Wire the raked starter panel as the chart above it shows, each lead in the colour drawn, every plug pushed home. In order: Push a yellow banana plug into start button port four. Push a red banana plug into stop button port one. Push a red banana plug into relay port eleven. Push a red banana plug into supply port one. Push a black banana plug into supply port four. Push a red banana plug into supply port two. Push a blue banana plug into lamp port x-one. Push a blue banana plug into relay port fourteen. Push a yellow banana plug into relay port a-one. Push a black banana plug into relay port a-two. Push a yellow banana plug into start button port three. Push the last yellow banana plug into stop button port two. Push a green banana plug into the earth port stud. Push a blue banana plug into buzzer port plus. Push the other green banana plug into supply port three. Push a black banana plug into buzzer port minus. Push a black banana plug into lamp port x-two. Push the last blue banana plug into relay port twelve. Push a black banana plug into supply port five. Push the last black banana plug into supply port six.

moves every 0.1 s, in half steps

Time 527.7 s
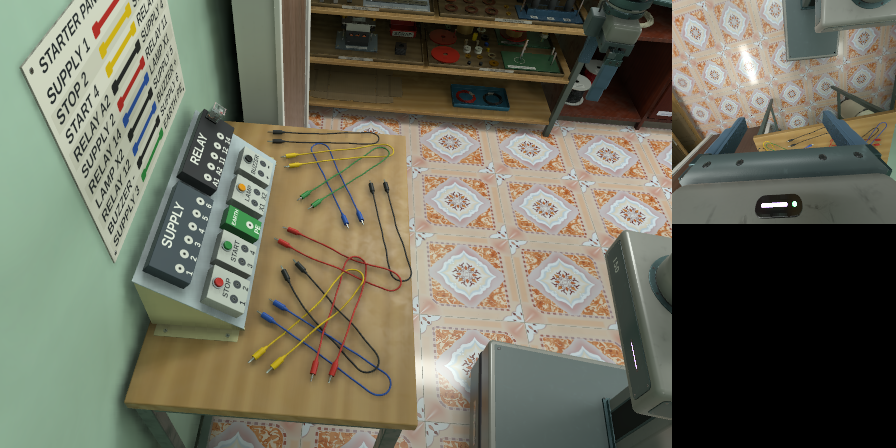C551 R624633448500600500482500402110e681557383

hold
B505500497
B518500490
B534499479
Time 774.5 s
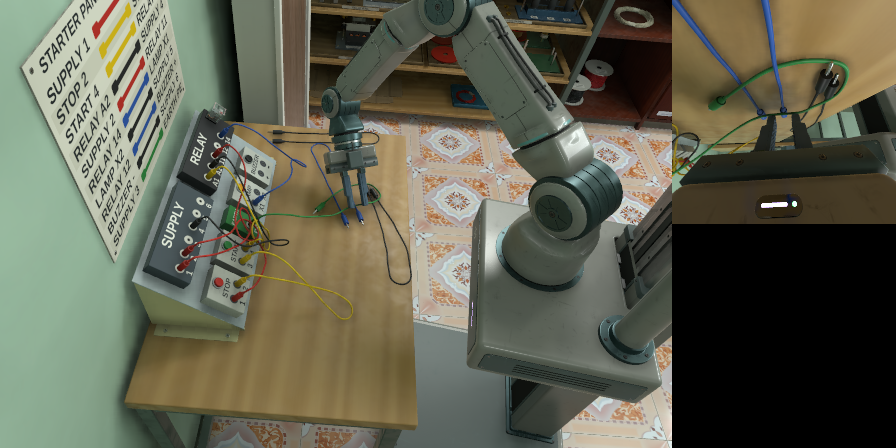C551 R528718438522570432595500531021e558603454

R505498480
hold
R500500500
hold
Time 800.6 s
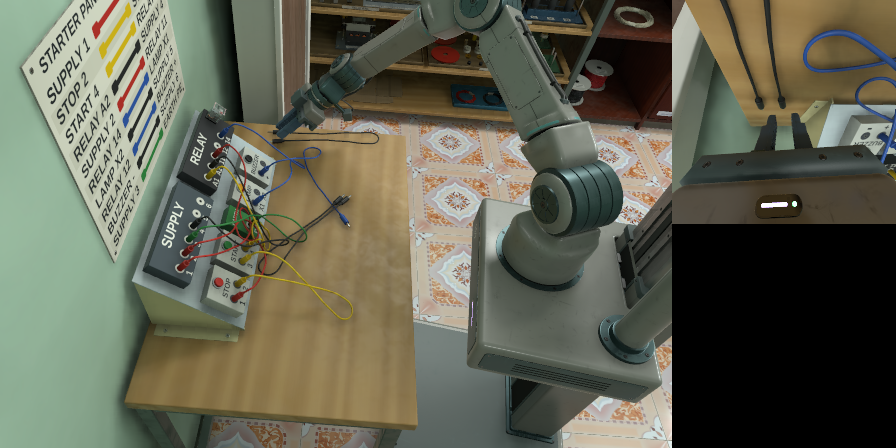C551 R477715496430570489516500401021e578615474

R500522500
R501508498
hold
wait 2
R497502501500498500500
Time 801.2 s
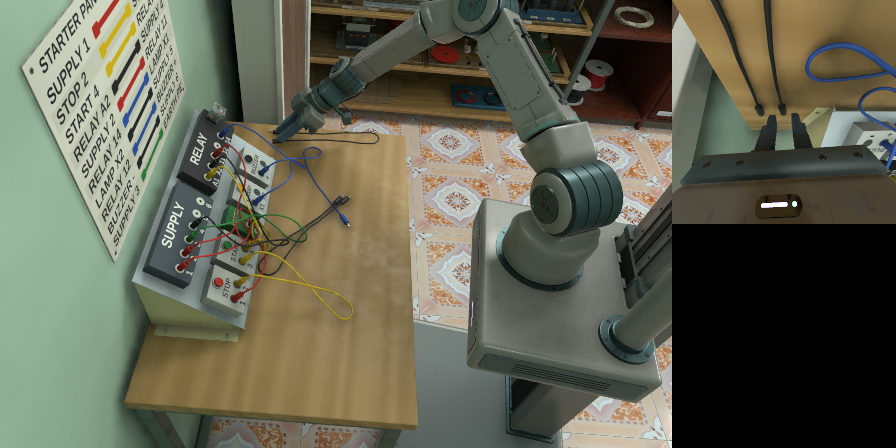C551 R477717496430570489516500401021e578617475

R493504501500496500500
R490506502501496498500
R491506500501496498500
R496508498
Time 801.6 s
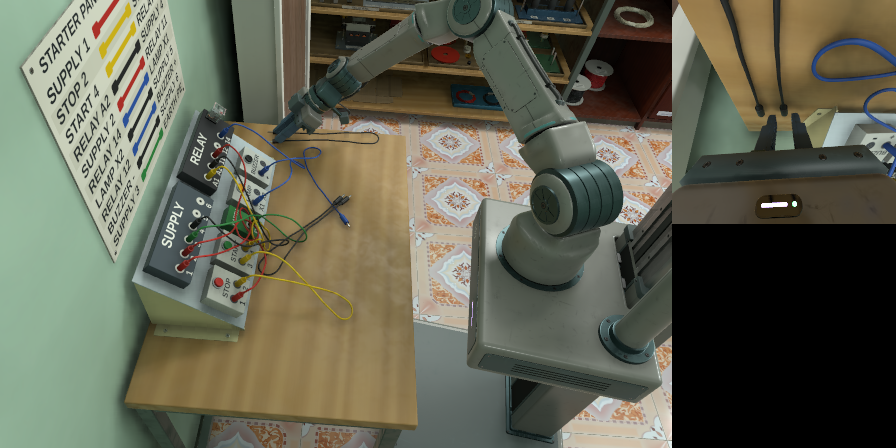C551 R476719496431571487519500402021e576619474

R499510502
R499512502
R500512500
R501512498
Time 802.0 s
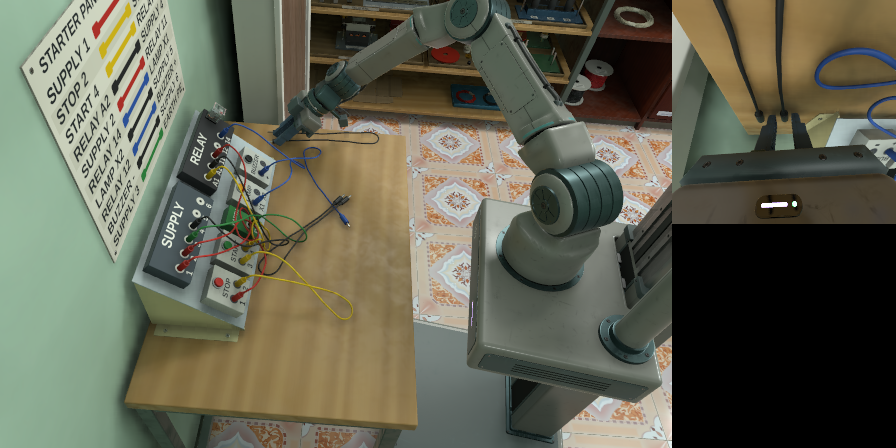C551 R476721496431571487519500402021e575621475

R500510500
R500510500
R500500500
hold
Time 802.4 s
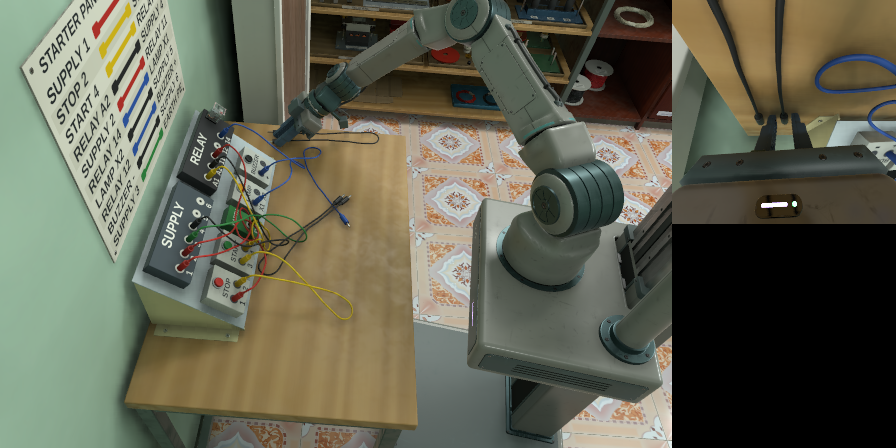C551 R476722496430571487519500402021e576621475

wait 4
R500500500500500500479
hold
hold
hold
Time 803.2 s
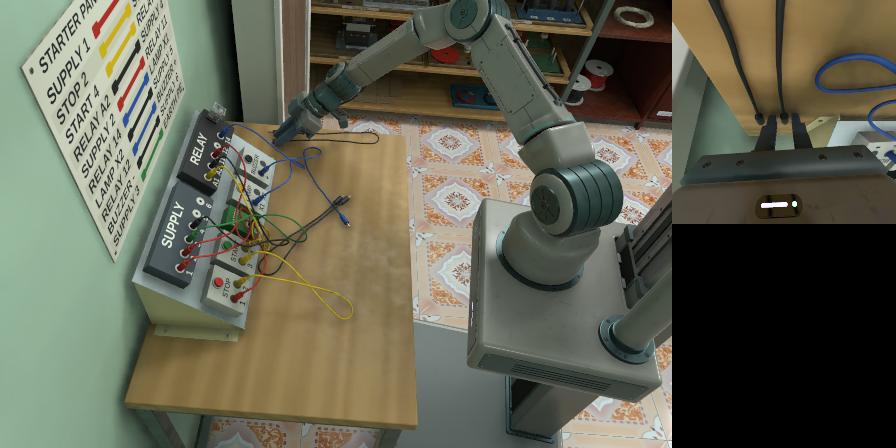C551 R476722496431571487519500402021e576621475

hold
hold
R501490498499502497500
R503468499501504489500
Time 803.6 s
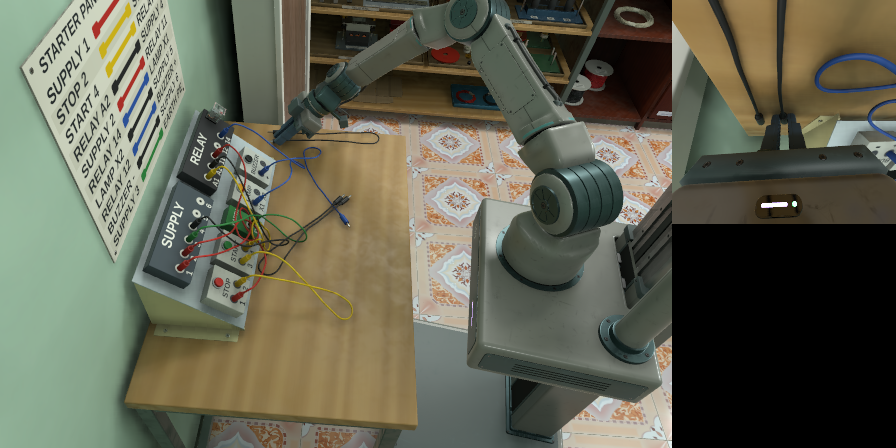C551 R476721496431571487518500402010e575620475

R506450496503506475500
R511444492506510459500
R510444483507514448500
R507442468507516444500
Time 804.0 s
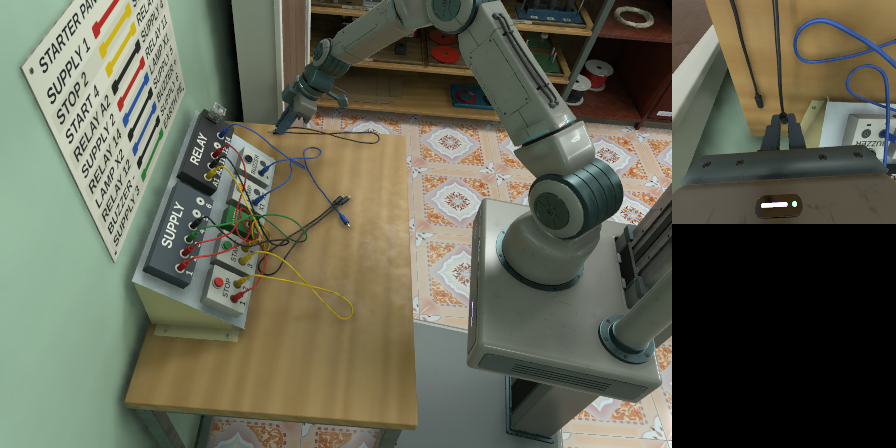C551 R478712495447585492513499401010e559603456

R502442450505516443500
R499444433504516444500
R498452421503514448500
R495462413501512452500
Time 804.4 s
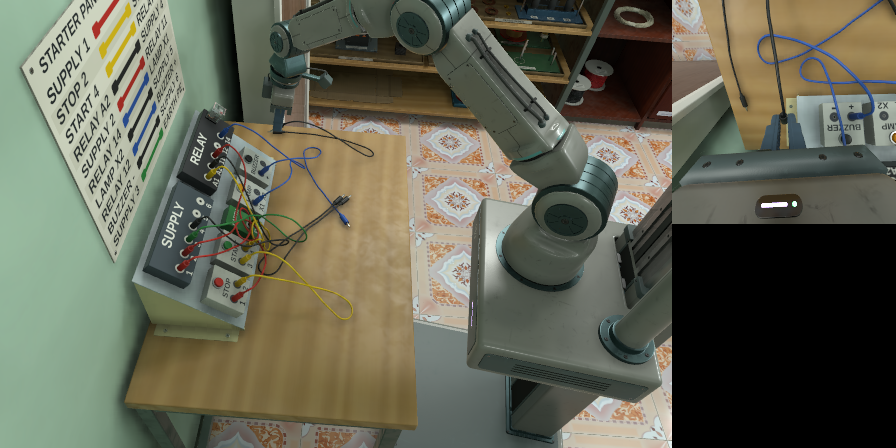C551 R478699481489599499501500400010e543598431

R495478413498510462500
R493496421499508475500
R493508437500504487500
R491512454
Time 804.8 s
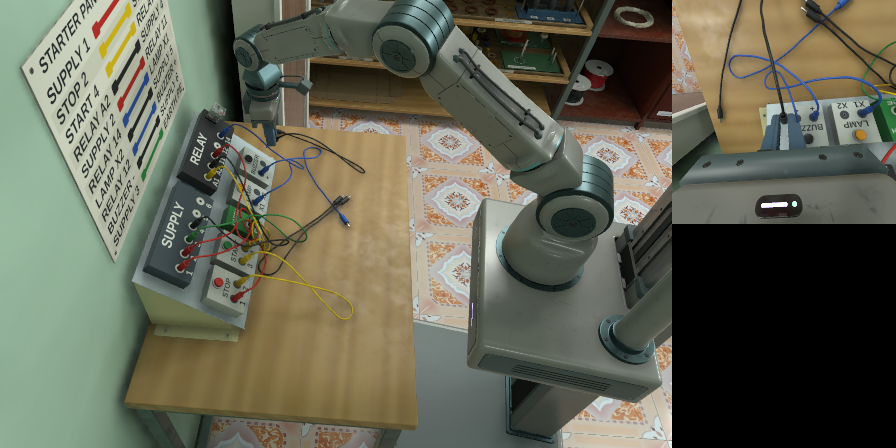C551 R477697466509600499495500400010e536600419

R494510471499500497500
R498504486
hold
hold
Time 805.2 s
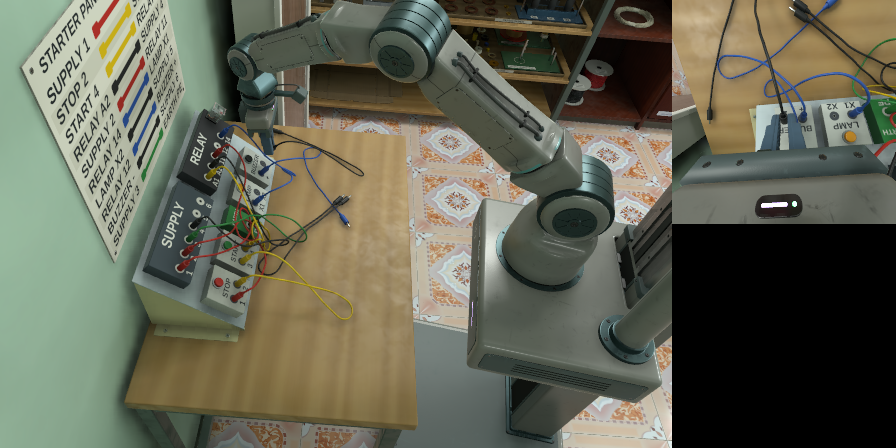C551 R476698460511599499495500400010e535600417

hold
R500502500
R500506500
R502510501
R502512501
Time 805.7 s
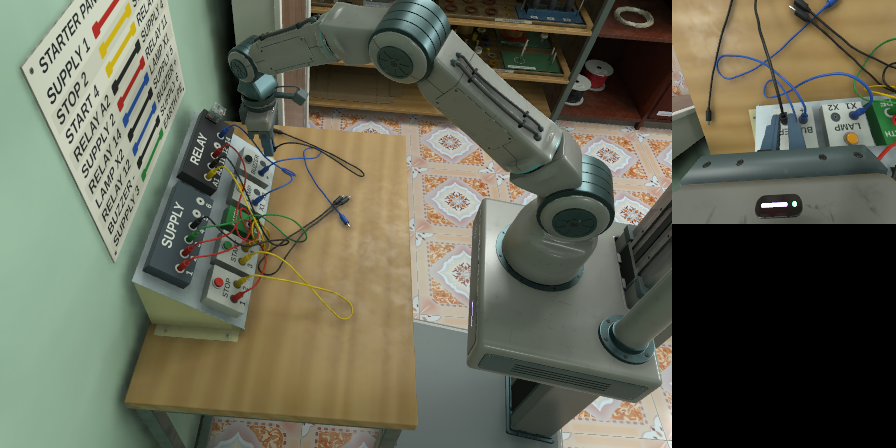C551 R476700461511599499495500400010e535600418

R502512501
R502512501
R500510500
R496508500
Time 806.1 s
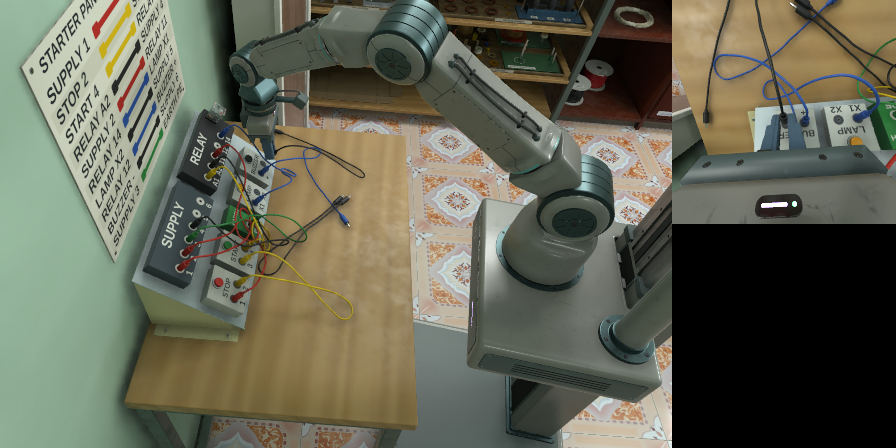C551 R476702461511599499495500400010e535601418

R494508499
R494508499
R493508501
R493510501
